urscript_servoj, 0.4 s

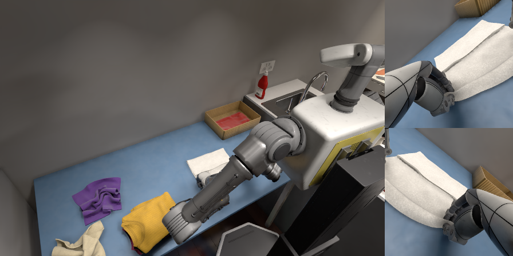R joints 40 15 -112 104 -6 -92 119, 340 56 16, 4 0 -100, 100 9 4, 5, tips 18 46 130, 24 64 133, 7 69 133, -11 69 131. L joints -8 55 -64 116 -29 -54 91, 330 276 16, 3 -1 -100, -100 -3 -3, 3, tips 19 -48 128, 24 -66 133, 6 -68 133, -11 -70 132. Torso joints 906. Base. Camera -290 688 1081, 68 -33 -66, -40 -92 5
servoj([0.6982, 0.2606, -1.9614, 1.8204, -0.1065, -1.5980, 2.0685]) # right
rq_move(244) # right
set_thumb([0.018, 0.046, 0.130]) # right
set_index([0.024, 0.064, 0.133]) # right
set_middle([0.007, 0.069, 0.133]) # right
set_ring([-0.011, 0.069, 0.131]) # right
servoj([-0.1392, 0.9667, -1.1084, 2.0302, -0.5036, -0.9494, 1.5934]) # left
rq_move(248) # left
set_thumb([0.019, -0.048, 0.128]) # left
set_index([0.024, -0.066, 0.133]) # left
set_middle([0.006, -0.068, 0.133]) # left
set_ring([-0.011, -0.070, 0.132]) # left
set_torso([0.906])
set_base([0.000, 0.000, 0.0000])

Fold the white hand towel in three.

servoj([0.7019, 0.2618, -1.9549, 1.8115, -0.1006, -1.5855, 2.0641]) # right
rq_move(255) # right
set_thumb([0.018, 0.057, 0.126]) # right
set_index([0.023, 0.053, 0.131]) # right
set_middle([0.007, 0.063, 0.132]) # right
set_ring([-0.011, 0.064, 0.131]) # right
servoj([-0.1288, 0.9621, -1.1069, 2.0181, -0.4907, -0.9428, 1.5893]) # left
rq_move(255) # left
set_thumb([0.018, -0.056, 0.126]) # left
set_index([0.023, -0.057, 0.131]) # left
set_middle([0.006, -0.063, 0.133]) # left
set_ring([-0.011, -0.066, 0.132]) # left
set_base([0.000, 0.000, 0.0001])
